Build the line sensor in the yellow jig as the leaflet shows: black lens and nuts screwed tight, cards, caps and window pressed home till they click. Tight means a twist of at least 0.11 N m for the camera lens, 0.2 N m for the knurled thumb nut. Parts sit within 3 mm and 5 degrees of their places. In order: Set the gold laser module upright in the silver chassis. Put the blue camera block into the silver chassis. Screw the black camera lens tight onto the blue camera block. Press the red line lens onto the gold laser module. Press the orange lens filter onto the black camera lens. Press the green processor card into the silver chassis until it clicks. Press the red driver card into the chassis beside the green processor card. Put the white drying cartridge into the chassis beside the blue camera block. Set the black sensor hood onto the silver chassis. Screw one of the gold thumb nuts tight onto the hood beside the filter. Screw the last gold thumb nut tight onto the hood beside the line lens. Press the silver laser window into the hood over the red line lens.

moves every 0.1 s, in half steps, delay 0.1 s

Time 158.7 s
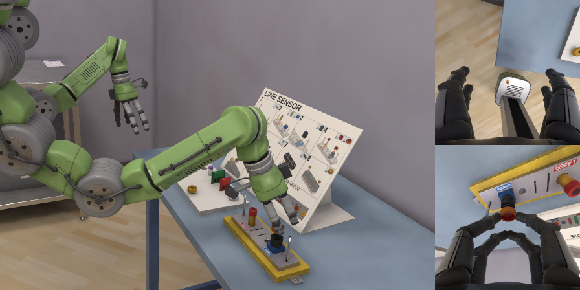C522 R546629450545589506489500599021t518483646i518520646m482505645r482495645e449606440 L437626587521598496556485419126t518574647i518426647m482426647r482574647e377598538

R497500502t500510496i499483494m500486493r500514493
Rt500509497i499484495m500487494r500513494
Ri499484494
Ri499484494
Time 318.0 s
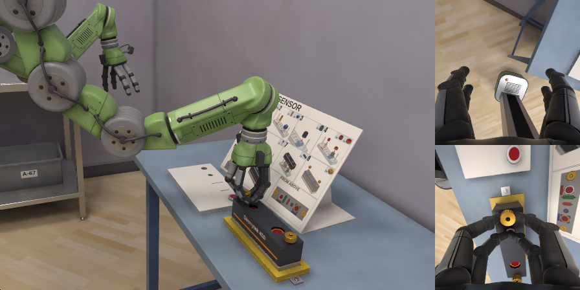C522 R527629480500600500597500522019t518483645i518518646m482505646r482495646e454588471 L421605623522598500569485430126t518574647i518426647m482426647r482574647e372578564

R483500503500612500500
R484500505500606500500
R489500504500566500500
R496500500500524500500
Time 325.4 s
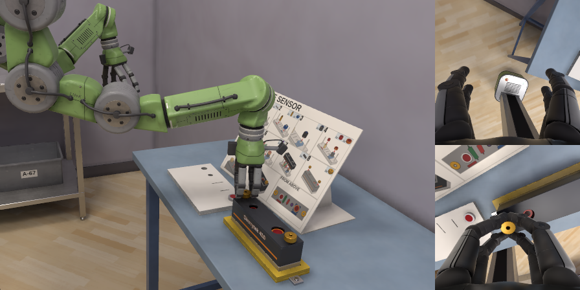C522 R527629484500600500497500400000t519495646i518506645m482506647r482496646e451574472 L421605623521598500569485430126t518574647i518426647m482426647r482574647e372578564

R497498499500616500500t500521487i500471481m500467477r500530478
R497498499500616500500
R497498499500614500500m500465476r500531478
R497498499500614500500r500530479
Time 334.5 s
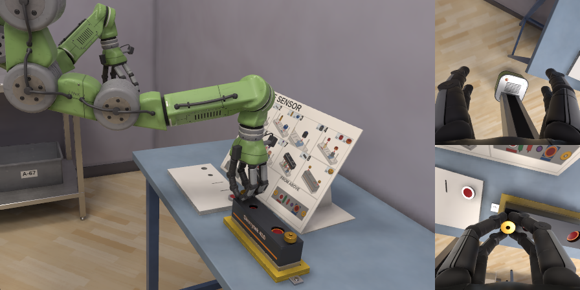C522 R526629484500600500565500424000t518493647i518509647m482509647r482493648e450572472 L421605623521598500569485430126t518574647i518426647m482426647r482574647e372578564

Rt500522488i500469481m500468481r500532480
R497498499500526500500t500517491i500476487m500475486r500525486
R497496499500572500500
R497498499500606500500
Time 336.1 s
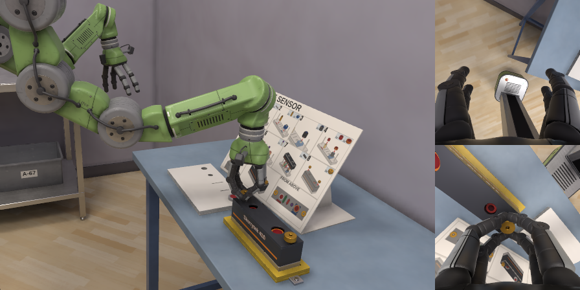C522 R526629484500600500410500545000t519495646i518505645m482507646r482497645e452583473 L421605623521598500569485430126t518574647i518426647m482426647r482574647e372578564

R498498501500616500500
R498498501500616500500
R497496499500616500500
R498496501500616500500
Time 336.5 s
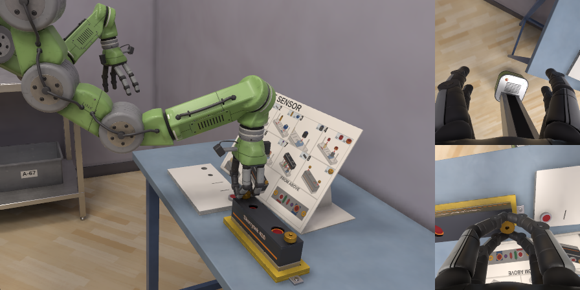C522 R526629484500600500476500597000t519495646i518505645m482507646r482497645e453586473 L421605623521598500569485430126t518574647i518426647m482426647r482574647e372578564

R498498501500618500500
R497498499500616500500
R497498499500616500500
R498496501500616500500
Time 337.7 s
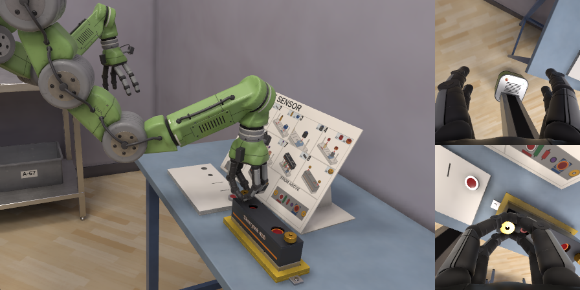C522 R527629484500600500579500439000t519495646i518505645m482507646r482497645e454591473 L421605623521598500569485430126t518574647i518426647m482426647r482574647e372578564

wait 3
Rt499519488i500472482m500470480r500528481
Rt499507495i500487492m500485491r500512492
Rt499493500i500505500m500503499r500493500
Rt500488501i500512501m500510500r500485501
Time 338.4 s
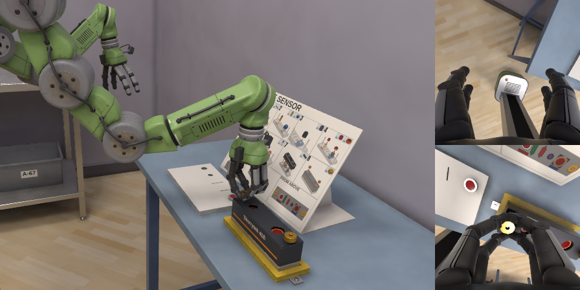C522 R526629484500600500578500437000t519494645i518505645m482508646r482497645e454591473 L421605623521598500569485430126t518574647i518426647m482426647r482574647e372578564

Ri500512502
Ri500510502r500488502
Ri500504501m500503501r500495501
Rt500499500r500499500
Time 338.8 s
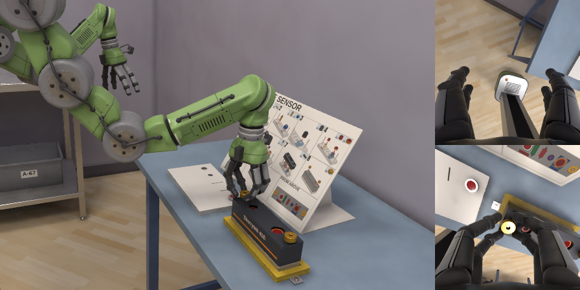C522 R526629485500600500578500437017t519483646i518516646m482516646r482483646e454591473 L421605623522598500569485430126t518574647i518426647m482426647r482574647e372578564

R499498498500474500500
R499494498500428500500
R497492499500396500500
R497494499500384500500
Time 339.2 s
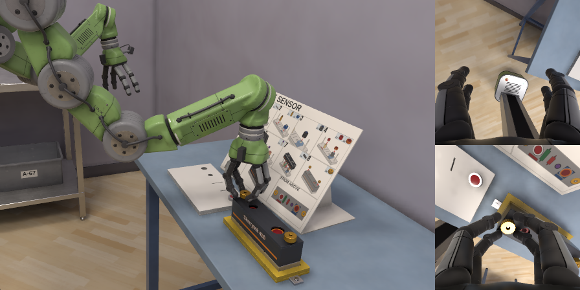C522 R526629485500600500591500458020t519483646i518518647m482517647r482482646e454591473 L421605623521598500569485430126t518574647i518426647m482426647r482574647e372578564

R497498499500382500500
R499498498500384500500
R499498498500384500500
R497498499500384500500
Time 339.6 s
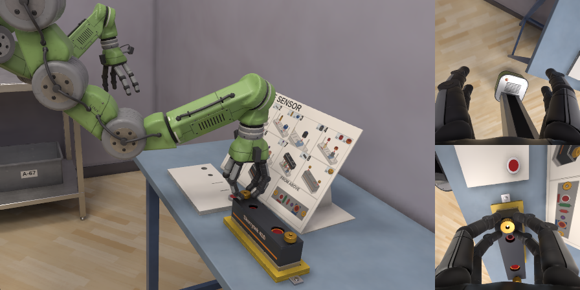C522 R526628485500600500591500542020t519483646i518518647m482517647r482482646e454589473 L421605623521598500569485430126t518574647i518426647m482426647r482574647e372578564

R497500499500384500500
R497498499500384500500
R499498498500384500500
R497498499500384500500
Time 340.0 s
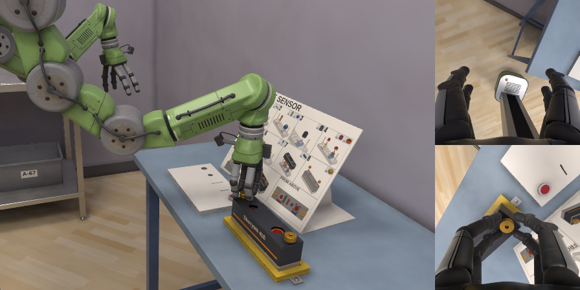C522 R526628485500600500526500597020t519483646i518518647m482517647r482482646e453587473 L421605623521598500569485430126t518574647i518426647m482426647r482574647e372578564

R497498499500384500500
R497500499500384500500
R499498498500382500500
R497498499500384500500
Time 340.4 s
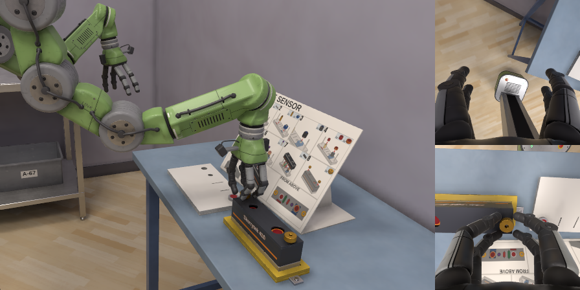C522 R526628485500600500443500582020t519483646i518518647m482517647r482482646e453585473 L421605623521598500569485430126t518574647i518426647m482426647r482574647e372578564

R497498499500384500500
R497498499500384500500
R498498501502384499500
R500498500501384497500
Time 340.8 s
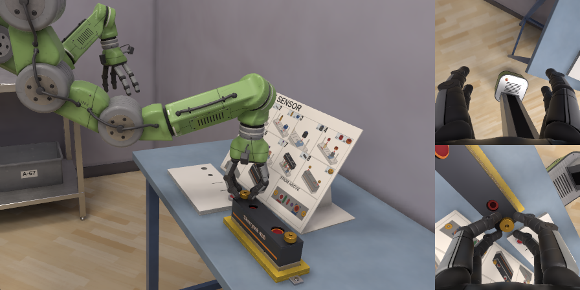C522 R526628484499600500400499510020t519483646i518518647m482517647r482482646e452582473 L421605623521598500569485430126t518574647i518426647m482426647r482574647e372578564

R499498498499384498500
R497498499500384500500
R497500499500384500500
R499498498500384500500
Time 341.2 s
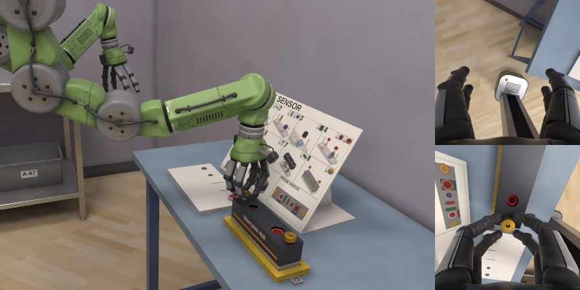C522 R526628485500600500429500430020t519483646i518518647m482517647r482482646e451579473 L421605623521598500569485430126t518574647i518426647m482426647r482574647e372578564

R497498499500384500500
R497498499500384500500
R497500499500384500500
R497504499500386500500
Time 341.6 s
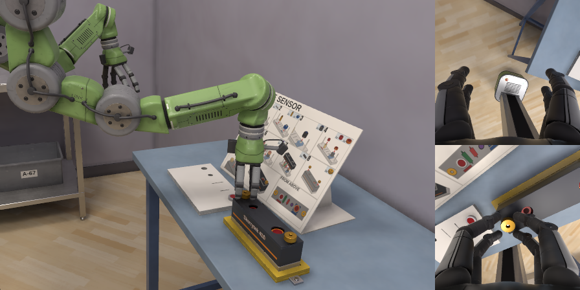C522 R526628485500600500508500400020t519483646i518518647m482517647r482482646e451575473 L421605623521598500569485430126t518574647i518426647m482426647r482574647e372578564

R497506499500412500500
R500502500502456499500
R499498498
hold
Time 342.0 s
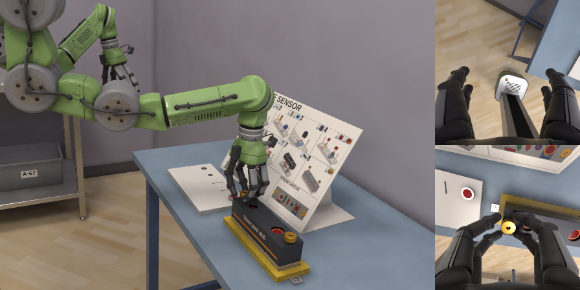C522 R526629485500600500565500424020t519483646i518518647m482517647r482482646e450573473 L421605623521598500569485430126t518574647i518426647m482426647r482574647e372578564

hold
hold
R497500499500500500500t500505500i500495500m500495500r500505500
hold
Rt500505500i500494500m500494500r500505500
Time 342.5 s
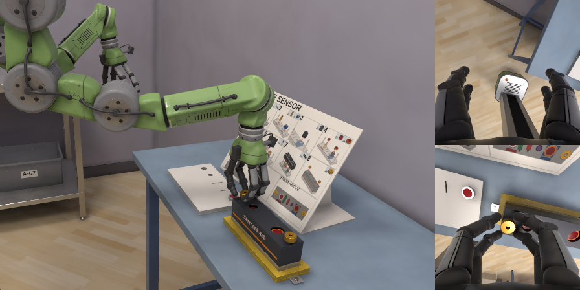C522 R526629484500600500565500424018t519484646i518517647m482517647r482483646e450573472 L421605623521598500569485430126t518574647i518426647m482426647r482574647e372578564

Rt500505500i500494500m500494500r500505500
Rt500504500i500494500m500494500r500505500
Rt500505500i500494500m500494500r500505500
R498498501t500505500i500499499m500499499r500505500
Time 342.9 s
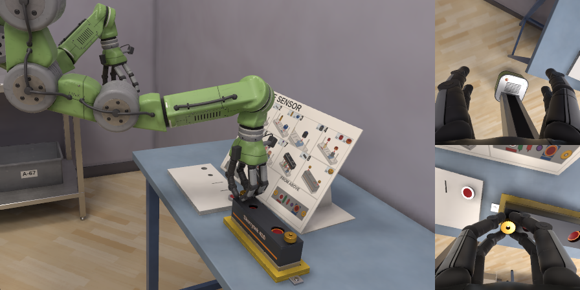C522 R526629484500600500565500424004t519491646i518510647m482510647r482489647e450573472 L421605623521598500569485430126t518574647i518426647m482426647r482574647e372578564

R498498501t499500500r500505500
Rt500507496i500486493m500485493r500512494
Rt500514492i500475487m500474487r500521487
R499498498500526500500t500516491i500474486m500473485r500523486e500486500 Le501502502
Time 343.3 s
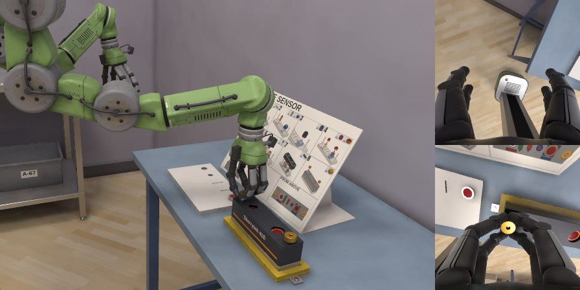C522 R526630484500600500565500424000t519494646i518507646m482507646r482494646e450573472 L421605623521598500569485430126t518574647i518426647m482426647r482574647e372578564

R498496501500572500500
R498496501500604500500t500516491i500475486m500475485r500523486
R497496499500614500500t500517491i500474485m500473484r500525485
R497496499499616498500t500519489i500471482m500471481r500528482
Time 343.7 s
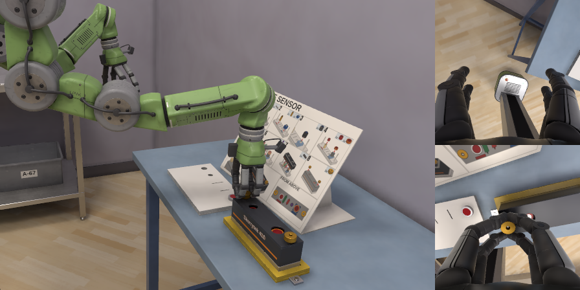C522 R526630484499600500514500401000t519495645i518505645m482505645r482494645e451573472 L421605623521598500569485430126t518574647i518426647m482426647r482574647e372578564

R497496499499618498500t499521488i500468479m500468479r500531480
R498496501500618500500t499521487
R498496501500616500500
R497496502500616500500
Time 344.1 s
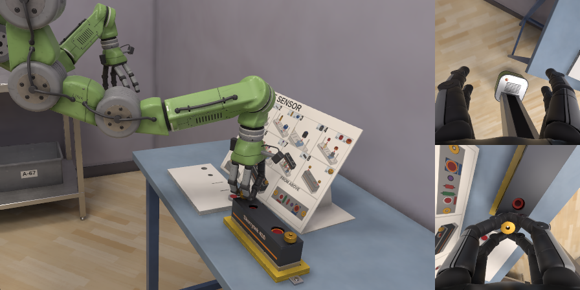C522 R527630484500600500433500426000t518495645i518505645m482504645r482494645e451577473 L421605623521598500569485430126t518574647i518426647m482426647r482574647e372578564

R497496502500616500500
R497496502500616500500
R497496502500616500500
R497496502500616500500
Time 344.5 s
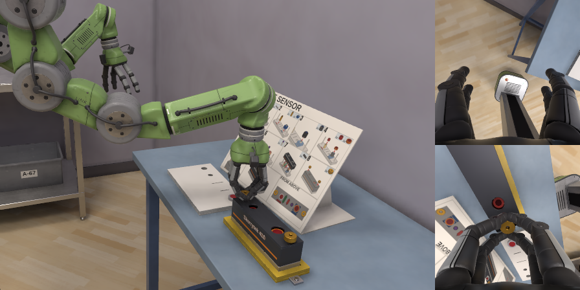C522 R526630484500600500400500503000t518495645i518504645m482504645r482494645e451580473 L421605623521598500569485430126t518574647i518426647m482426647r482574647e372578564

R498496501500618500500
R498496501500618500500r500531479
R498496501500616500500
R497496502500616500500
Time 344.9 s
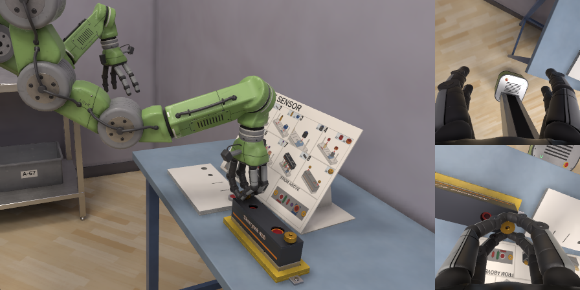C522 R526630484500600500439500579000t518495645i518504645m482504645r482494646e452583473 L421605623521598500569485430126t518574647i518426647m482426647r482574647e372578564

R498496501500616500500
R498496501500616500500
R498496501500616500500
R498496501499616498500
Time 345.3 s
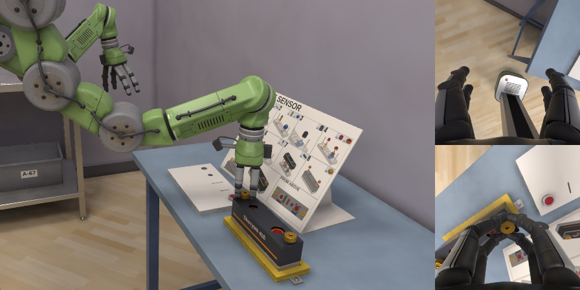C522 R526630484500600500521500598000t518495645i518504645m482504645r482494646e453586473 L421605623521598500569485430126t518574647i518426647m482426647r482574647e372578564

R498496501499616498500
R498496501502616499500
R498496501502616499500
R497496499500616500500
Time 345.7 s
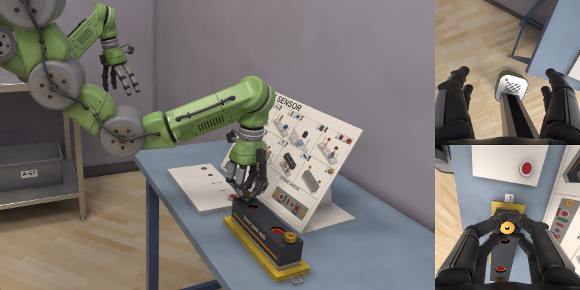C522 R526630484500600500588500547000t518495645i518504645m482504645r482494646e453588473 L421605623521598500569485430126t518574647i518426647m482426647r482574647e372578564

R498496501500616500500
R498496501500616500500
R497494502500616500500
R498496501500590500500
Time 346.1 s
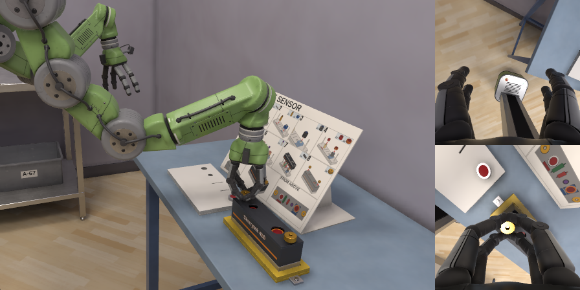C522 R526630484500600500593500463000t518495645i518504645m482504645r482494645e454590473 L421605623521598500569485430126t518574647i518426647m482426647r482574647e372578564

R497496499500544500500
hold
hold
hold
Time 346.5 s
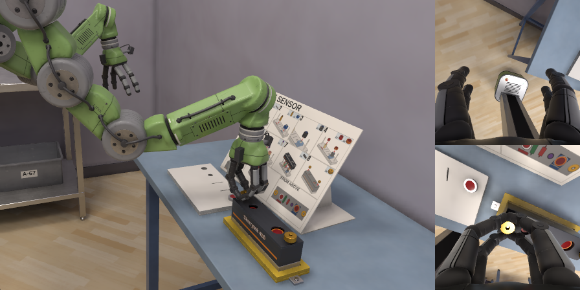C522 R526630484500600500577500437000t518495645i518504645m482504645r482494645e454590473 L421605623521598500569485430126t518574647i518426647m482426647r482574647e372578564

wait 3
R497494502
hold
hold
Ri500469479m500469479r500530480
Rt500513492i500478486m500478486r500522486
Rt500499498i500497496m500497496r500503496
Rt500489501i500511501m500512501r500490501
R497494499t500489502i500513502m500513502r500489502
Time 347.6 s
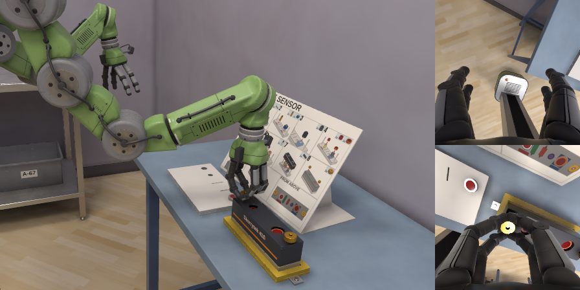C522 R526630484500600500578500437000t518494645i518505645m482505645r482494645e454590473 L421605623521598500569485430126t518574647i518426647m482426647r482574647e372578564

Ri500512502m500512502
Rm500509501r500495501
Ri500502500m500503500
R499500498500492500500m500499500
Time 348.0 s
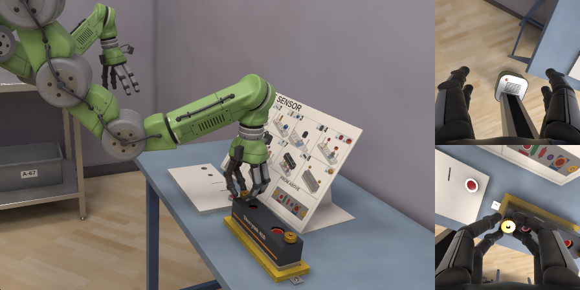C522 R526629485500600500578500437019t518483647i518518647m482518647r482483647e454590473 L421605623522598500569485430126t518574647i518426647m482426647r482574647e372578564

R497496499500452500500m500498500
R497492499500410500500m500499500
R497492499500388500500
R497496499500386500500
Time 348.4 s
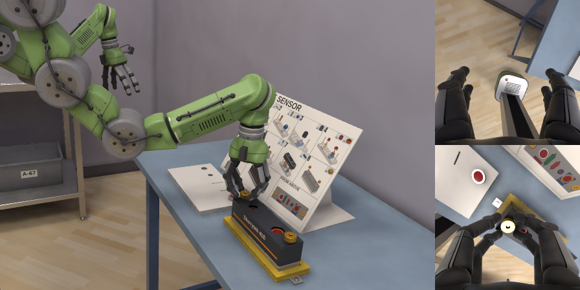C522 R526628485500600500594500467020t518483647i518518647m482518647r482483647e454589473 L421605623521598500569485430126t518574647i518426647m482426647r482574647e372578564

R497500499500384500500
R498498501500384500500
R497498499500384500500
R499498498500384500500
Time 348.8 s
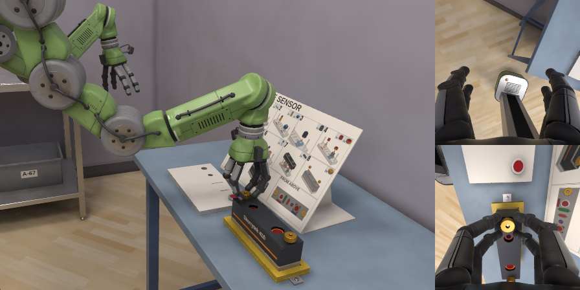C522 R526628485500600500586500551020t518483647i518518647m482518647r482483647e453588473 L421605623521598500569485430126t518574647i518426647m482426647r482574647e372578564

R499498498500386500500
R497498499500386500500
R497500499500384500500
R497498499500384500500
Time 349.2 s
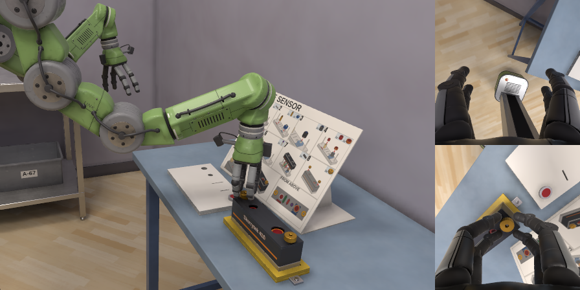C522 R526628484500600500518500598020t518483647i518518647m482518647r482483647e453586473 L421605623521598500569485430126t518574647i518426647m482426647r482574647e372578564

R497498499500384500500
R497498499500384500500
R499498498500384500500
R500498500500384500500
